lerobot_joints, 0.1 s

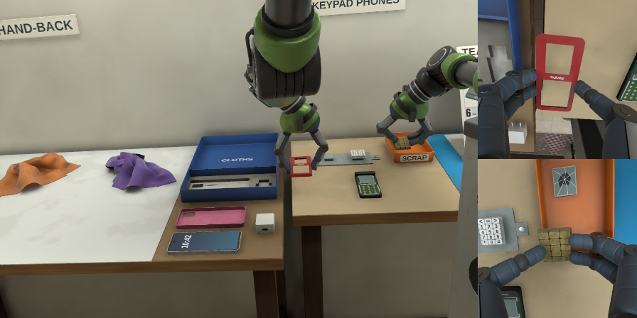R joints 23 0 84 44 -67 79, 527 -332 52, 29 -12 -95, -49 -87 -4, 25, tips 0 -21 129, 12 21 131, -12 21 131. L joints -21 25 55 40 -88 77, 535 -33 66, 0 0 -100, -50 -87 0, 43, tips 0 29 145, 12 -31 146, -12 -31 146. Torso joints 748. Base. Camera -411 524 573, 84 -35 -40, -42 -90 -9
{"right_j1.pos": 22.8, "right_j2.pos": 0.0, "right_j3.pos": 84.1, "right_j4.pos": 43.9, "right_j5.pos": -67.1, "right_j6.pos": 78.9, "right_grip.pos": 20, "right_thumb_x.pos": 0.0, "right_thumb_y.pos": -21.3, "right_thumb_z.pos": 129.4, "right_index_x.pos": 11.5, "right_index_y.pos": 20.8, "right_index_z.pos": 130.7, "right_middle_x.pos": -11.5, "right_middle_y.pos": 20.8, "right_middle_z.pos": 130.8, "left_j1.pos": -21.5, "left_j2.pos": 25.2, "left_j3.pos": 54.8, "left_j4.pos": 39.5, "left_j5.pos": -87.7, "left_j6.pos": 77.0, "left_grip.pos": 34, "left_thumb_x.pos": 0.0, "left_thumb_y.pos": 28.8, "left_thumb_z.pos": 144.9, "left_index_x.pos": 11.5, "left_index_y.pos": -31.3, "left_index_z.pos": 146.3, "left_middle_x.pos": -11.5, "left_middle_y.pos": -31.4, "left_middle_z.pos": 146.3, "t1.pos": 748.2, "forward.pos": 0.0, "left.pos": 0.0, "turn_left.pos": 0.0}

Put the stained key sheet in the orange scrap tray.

{"right_j1.pos": 26.1, "right_j2.pos": 2.8, "right_j3.pos": 80.2, "right_j4.pos": 45.2, "right_j5.pos": -66.0, "right_j6.pos": 72.9, "right_grip.pos": 8, "right_thumb_x.pos": 0.0, "right_thumb_y.pos": -16.6, "right_thumb_z.pos": 127.5, "right_index_x.pos": 11.5, "right_index_y.pos": 18.2, "right_index_z.pos": 129.6, "right_middle_x.pos": -11.5, "right_middle_y.pos": 18.3, "right_middle_z.pos": 129.7, "left_j1.pos": -21.5, "left_j2.pos": 25.2, "left_j3.pos": 54.9, "left_j4.pos": 39.5, "left_j5.pos": -87.7, "left_j6.pos": 77.0, "left_grip.pos": 23, "left_thumb_x.pos": 0.0, "left_thumb_y.pos": -5.5, "left_thumb_z.pos": 130.7, "left_index_x.pos": 11.5, "left_index_y.pos": 1.3, "left_index_z.pos": 133.6, "left_middle_x.pos": -11.5, "left_middle_y.pos": 1.3, "left_middle_z.pos": 134.4, "t1.pos": 748.2, "forward.pos": 0.0, "left.pos": 0.0, "turn_left.pos": 0.0}
